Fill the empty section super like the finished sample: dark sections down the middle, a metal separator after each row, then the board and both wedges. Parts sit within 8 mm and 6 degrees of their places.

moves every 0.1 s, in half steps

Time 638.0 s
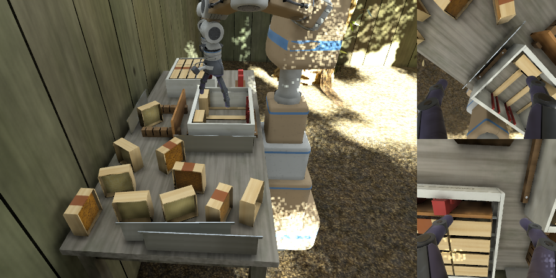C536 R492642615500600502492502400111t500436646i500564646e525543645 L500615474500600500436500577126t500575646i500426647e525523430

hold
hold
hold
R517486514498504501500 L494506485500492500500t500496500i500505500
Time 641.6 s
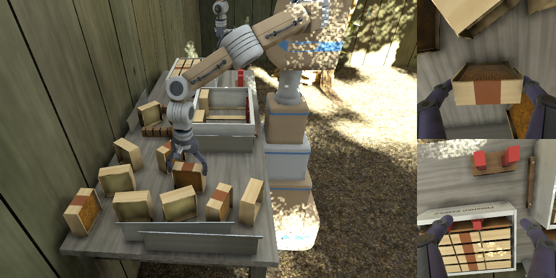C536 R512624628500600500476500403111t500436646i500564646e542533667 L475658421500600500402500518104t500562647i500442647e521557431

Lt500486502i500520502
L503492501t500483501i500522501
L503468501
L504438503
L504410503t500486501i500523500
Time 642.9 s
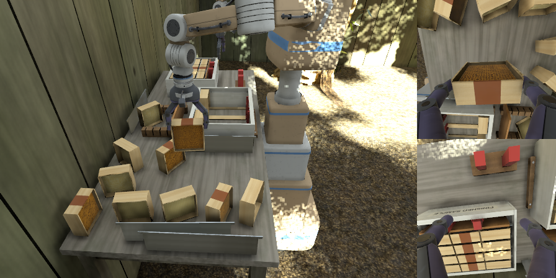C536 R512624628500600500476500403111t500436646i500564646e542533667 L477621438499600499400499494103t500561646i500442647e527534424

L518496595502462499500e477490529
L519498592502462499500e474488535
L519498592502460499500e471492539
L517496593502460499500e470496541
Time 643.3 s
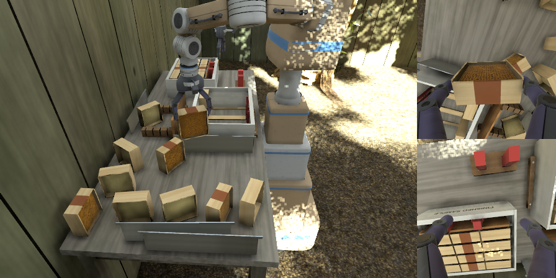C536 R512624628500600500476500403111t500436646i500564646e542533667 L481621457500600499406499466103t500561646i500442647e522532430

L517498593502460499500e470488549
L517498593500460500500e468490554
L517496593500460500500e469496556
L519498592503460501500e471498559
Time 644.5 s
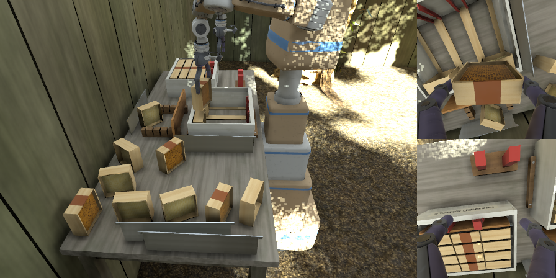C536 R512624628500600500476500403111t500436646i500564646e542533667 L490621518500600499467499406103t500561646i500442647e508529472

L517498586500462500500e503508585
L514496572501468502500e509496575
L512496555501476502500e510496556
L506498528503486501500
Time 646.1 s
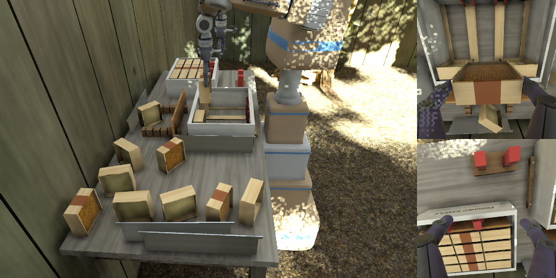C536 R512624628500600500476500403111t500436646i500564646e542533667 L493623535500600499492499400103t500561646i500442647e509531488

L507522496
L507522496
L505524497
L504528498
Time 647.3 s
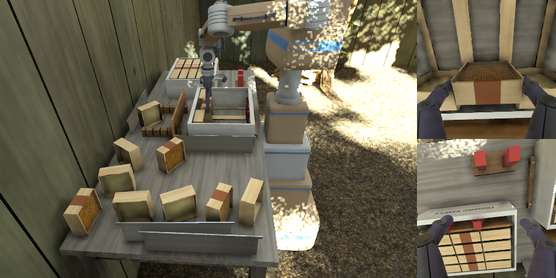C536 R512624628500600500476500403111t500436646i500564646e542533667 L493655535499600499492499400103t500561646i500442647e509553493

L503520496
L501504497
L502498499501500502500
hold
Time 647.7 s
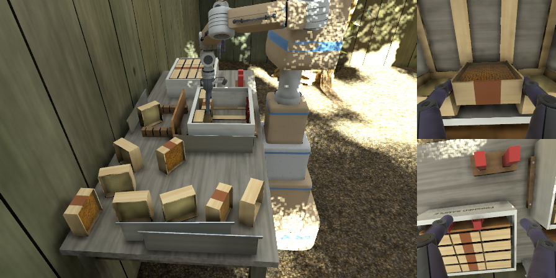C536 R512624628500600500476500403111t500436646i500564646e542533667 L493657535498600500492500400103t500561646i500442647e510555493

hold
Lt500488501i500516501
Lt500496501i500506501
Lt500501500i500499500
Lt500503500i500497500
Lt500505500i500495500
hold
Lt500502500i500497500
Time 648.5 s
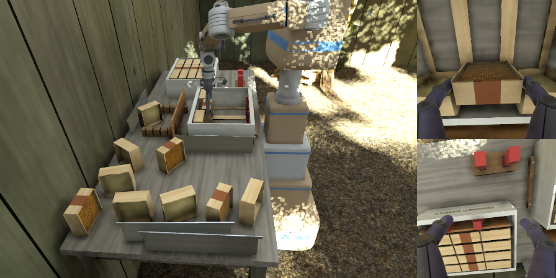C536 R512624628500600500476500403111t500436646i500564646e542533667 L493657535498600500492500400113t500567646i500437647e510555493

Lt500499500i500498500
L503494496
L503480496
L503462496e495468503
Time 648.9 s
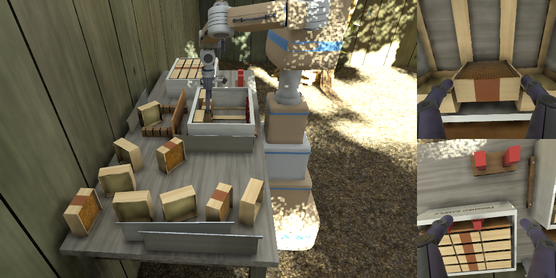C536 R512624628500600500476500403111t500436646i500564646e542533667 L493655535498600500492500400114t500566646i500435647e509554493

L504446498e494458501
L504438498
L501444497
L501458497
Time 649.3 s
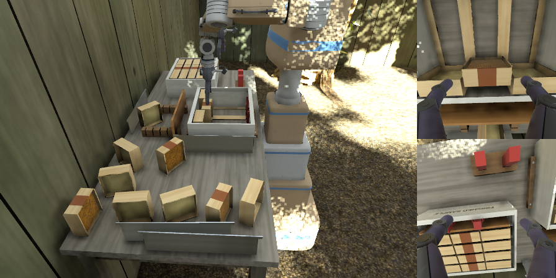C536 R512624628500600500476500403111t500436646i500564646e542533667 L493644535498600500492500400114t500566646i500435647e508545491

L503480496
hold
L504498498
hold
L503498496t500494500i500505500
L504498486t500488500i500512500
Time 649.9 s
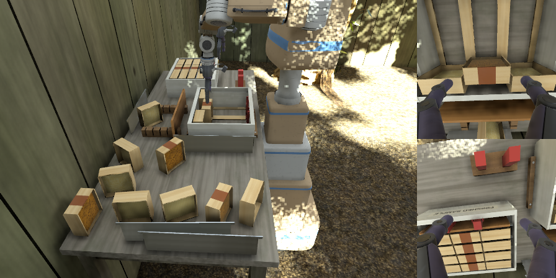C536 R512624628500600500476500403111t500436646i500564646e542533667 L493641535498600500492500400114t500566646i500435647e508543490

L505496477
L506496465t500492500i500511500
L506498456t500496500i500511500
L506498449t500496500i500512500
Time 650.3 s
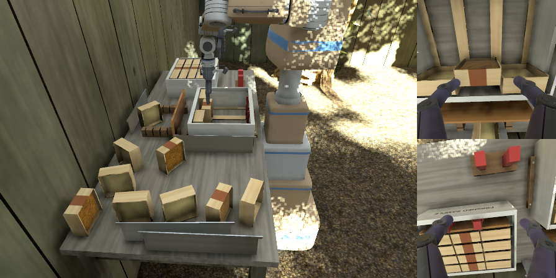C536 R512624628500600500476500403111t500436646i500564646e542533667 L494641529498600500492500400089t500553646i500448647e507543484

L507496446499500498500t500495500i500512500
L506496444t500493500i500512500
L506498444t500492500i500512500
L507498442t500492500i500512500
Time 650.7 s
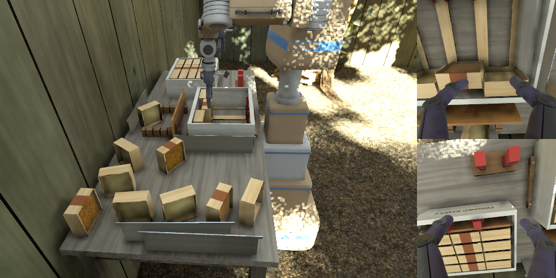C536 R512624628500600500476500403111t500436646i500564646e542533667 L495641518499600500492500400069t500547646i500462647e506542473

L507496442t500492500i500512500
L508496443t500489500i500512500e505490454
L507498442t500488500i500513500e507488458
L507498442t500488500i500512500e508494457
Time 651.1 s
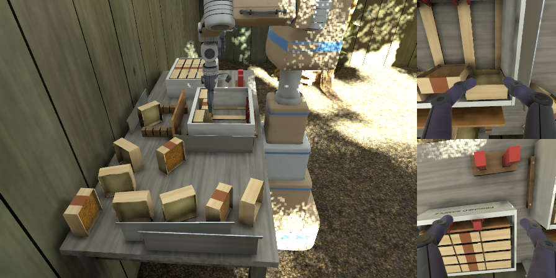C536 R512624628500600500476500403111t500436646i500564646e542533667 L496641506499600500492500400044t500536646i500476647e507540462

L508498443t500487500i500506500
L508498443t500487500i500505500
L506496444499500498500t500495499i500503499
L508496443t500496498i500509497
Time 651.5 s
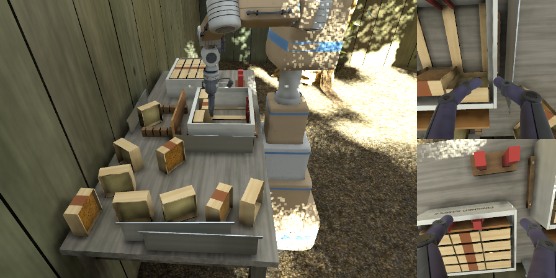C536 R512624628500600500476500403111t500436646i500564646e542533667 L497641493500600500492500400018t500519646i500485647e510539451

L508498443t500495500i500501500
L508500443t500495499i500505498
L506504449t500491497i500510496e519512455
L506516456t500499500i500497501e516524466
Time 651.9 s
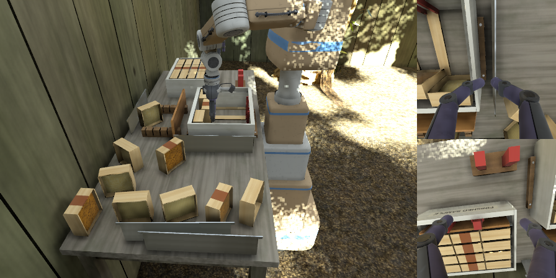C536 R512624628500600500476500403111t500436646i500564646e542533667 L498641481500600499492499400006t500514645i500491644e514540440

Re495498496 L505526468
L504528482i500492503
L502522492t500501501
L504514498
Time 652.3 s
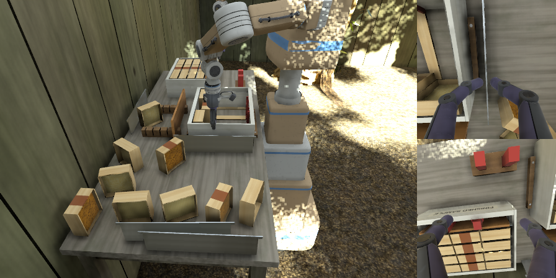C536 R512624628500600500476500403111t500436646i500564646e542533667 L499648476500600499492499400011t500514646i500487646e516544438

hold
hold
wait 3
L501498502
hold
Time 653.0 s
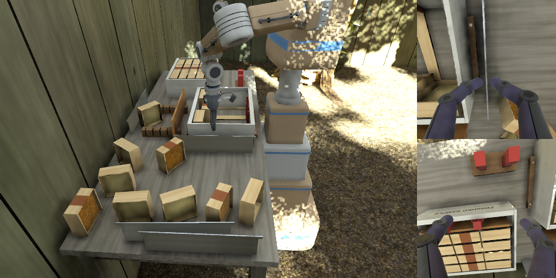C536 R512624628500600500476500403111t500436646i500564646e542533667 L499648476500600499492499400012t500514646i500486646e516545438

hold
hold
L503520494511500499500
L502540487520500498500
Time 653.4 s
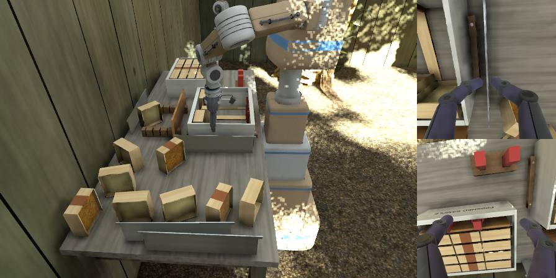C536 R512624628500600500476500403111t500436646i500564646e542533667 L499651476501600504492504400012t500514646i500486646e516546437

L501544486515500499500e520542471
L502536492507500501500e513542486
L504524498
L503514501
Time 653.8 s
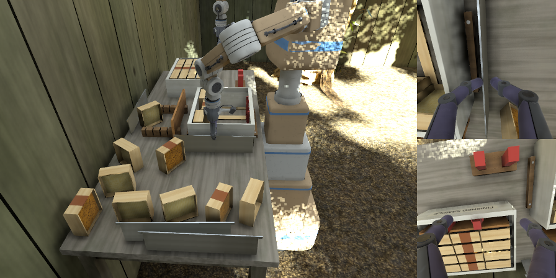C536 R512624628500600500476500403111t500436646i500564646e542533667 L499659475501600509492509401012t500514646i500486646e520553432

L503512501
L502512499
L502510499
L502510499
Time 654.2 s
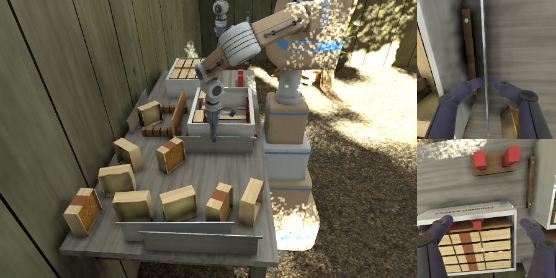C536 R512624628500600500476500403111t500436646i500564646e542533667 L499662475501600509492509401012t500514646i500486646e520555433

hold
L503500501
hold
Lt500495500i500505500
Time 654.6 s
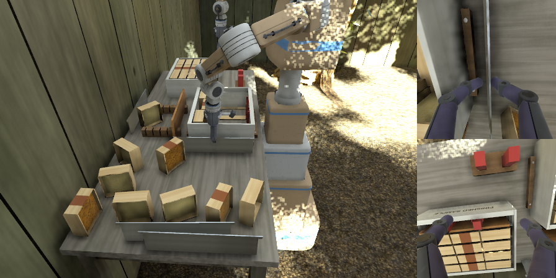C536 R512624628500600500476500403111t500436646i500564646e542533667 L499662475501600509492509401012t500514646i500486646e520556433

hold
Lt500495500i500505500
Lt500495500i500505500
Lt500495500i500505500
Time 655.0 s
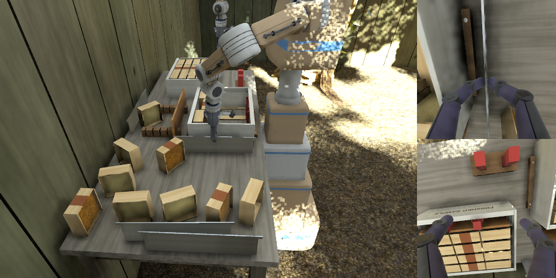C536 R512624628500600500476500403111t500436646i500564646e542533667 L499662475501600509492509401001t500508646i500491647e520556433

Lt500499499i500502499
Lt500494497i500510495
Lt500489494i500519490
Lt500484492i500523487
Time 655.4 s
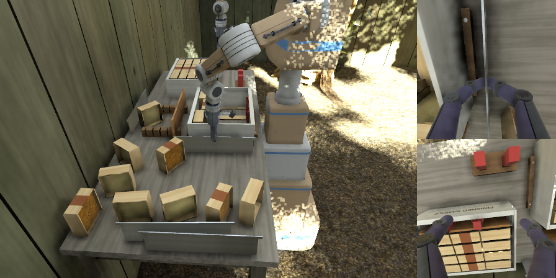C536 R512624628500600500476500403111t500436646i500564646e542533667 L499662475501600509492509401000t500508646i500493646e520556433

Lt500485492i500522488
L502482499t500485492i500522488
L502456499
L503430501
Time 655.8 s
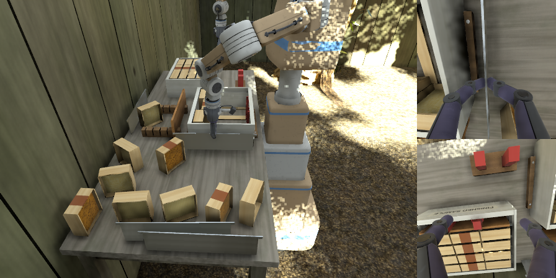C536 R512624628500600500476500403111t500436646i500564646e542533667 L499657475501600509492509401000t500507645i500493646e520554432

L503406501
L503392501
L502392499e509434491
L501398506499506498500
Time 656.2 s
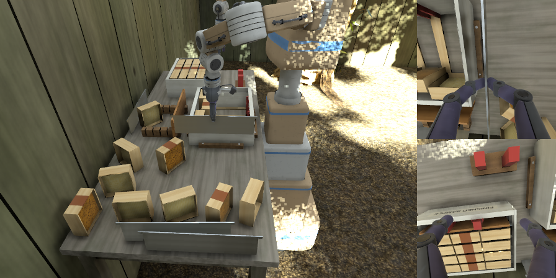C536 R512624628500600500476500403111t500436646i500564646e542533667 L499635475500600509491509401000t500507645i500493646e523542428

L501408518499514498500
L501432531498522501500
L502462542498530501500
L504484548498536501500
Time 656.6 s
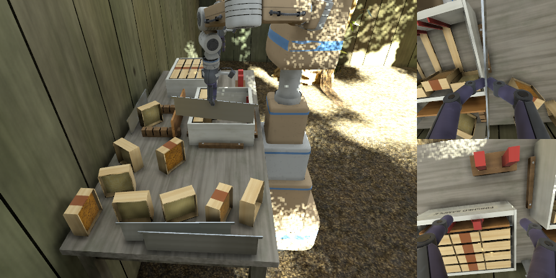C536 R512624628500600500476500403111t500436646i500564646e542533667 L499623482501600508473508404000t500507645i500493646e521533431

L501494547498536501500
L501496547498536501500
L502496549499538503500
L504498548501536502500
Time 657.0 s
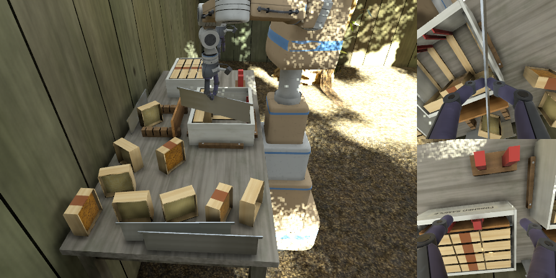C536 R512624628500600500476500403111t500436646i500564646e542533667 L498623493502600506448506415000t500507645i500493646e515532441

L504498548501536502500e480492552
L503496546499536503500
L501496547499536503500
L501496547499536503500
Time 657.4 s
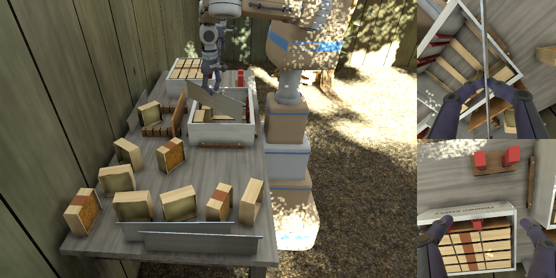C536 R512624628500600500476500403111t500436646i500564646e542533667 L498623503503600505427505432000t500507645i500493646e511530452

L503498546499536503500
L503496546499538503500
L503496546499536503500
L503496546499536503500
